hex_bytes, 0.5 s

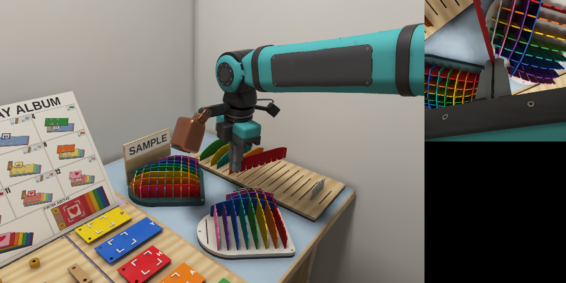R 66 373 646, 1 100 0, 51 0 -86, 1. Base. Camera 482, 1 44 90, 100 -3 0

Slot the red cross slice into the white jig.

3CDBEF82E7F17E7C36FFD800800800
